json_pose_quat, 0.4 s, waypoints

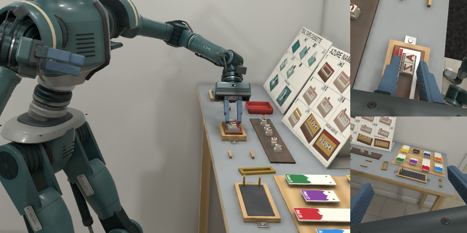R 290 -345 315, 82 52 -24, 57 -72 39, 110. L 461 254 55, 27 -59 -76, -91 -41 0, 26. Base. Camera 930 -1292 554, -38 88 -29, 91 40 3
{"right": {"position": [0.290, -0.345, 0.315], "rotation": [0.050, -0.694, -0.369, -0.616], "gripper": 0.110}, "left": {"position": [0.461, 0.254, 0.055], "rotation": [0.189, 0.788, -0.508, 0.291], "gripper": 0.026}, "base": [0.000, 0.000, 0.000]}

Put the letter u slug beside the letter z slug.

{"left": {"position": [0.479, 0.245, 0.091], "rotation": [0.150, 0.846, -0.409, 0.308]}}
